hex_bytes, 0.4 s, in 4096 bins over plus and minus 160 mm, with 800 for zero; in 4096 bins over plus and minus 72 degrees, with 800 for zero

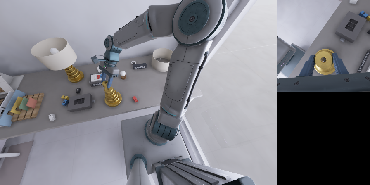R -198 450 336, -35 84 -42, -76 0 65, 42. Base. Head -12 59. Camera 657, 0 85 52, 100 0 0

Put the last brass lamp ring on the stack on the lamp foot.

77D7FD89E7FF80E800B547FF800802800800
